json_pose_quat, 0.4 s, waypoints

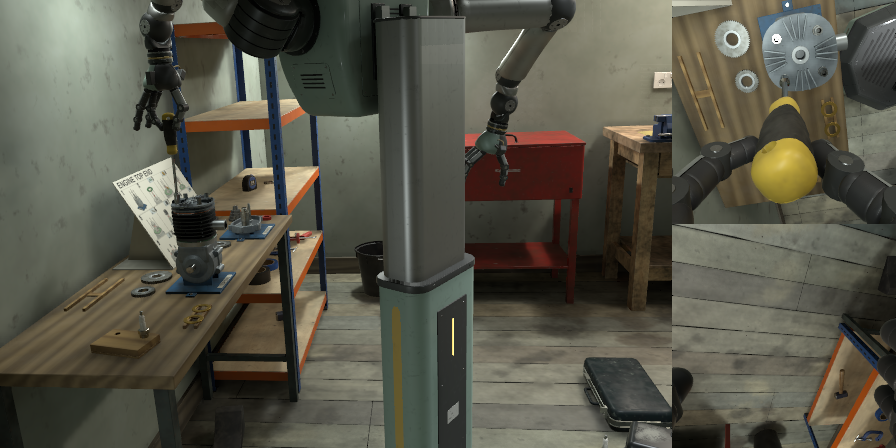R 95 -634 202, 26 5 -96, 62 76 21, 117, tips 0 -68 145, 23 67 147, 0 67 147, -23 67 147. L 562 122 439, 1 -1 -100, -95 -31 -1, 27, tips 0 23 144, 23 -81 144, 0 -21 146, -23 -80 144. Base. Camera -784 1034 596, 64 -72 -27, -76 -65 -5
{"right": {"position": [0.095, -0.634, 0.202], "rotation": [0.117, 0.340, 0.931, 0.069], "gripper": 0.117, "thumb": [0.000, -0.068, 0.145], "index": [0.023, 0.067, 0.147], "middle": [0.000, 0.067, 0.147], "ring": [-0.023, 0.067, 0.147]}, "left": {"position": [0.562, 0.122, 0.439], "rotation": [0.000, 0.808, -0.589, 0.005], "gripper": 0.027, "thumb": [0.000, 0.023, 0.144], "index": [0.023, -0.081, 0.144], "middle": [0.000, -0.021, 0.146], "ring": [-0.023, -0.080, 0.144]}, "base": [0.000, 0.000, 0.000]}

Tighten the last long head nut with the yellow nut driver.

{"right": {"position": [0.094, -0.635, 0.202], "gripper": 0.118, "thumb": [0.000, -0.069, 0.145], "index": [0.023, 0.066, 0.147], "ring": [-0.023, 0.066, 0.147]}, "left": {"position": [0.560, 0.122, 0.439], "rotation": [-0.004, 0.782, -0.624, 0.004], "gripper": 0.012, "thumb": [0.000, 0.003, 0.137], "middle": [0.000, 0.010, 0.132], "ring": [-0.023, -0.080, 0.145]}}
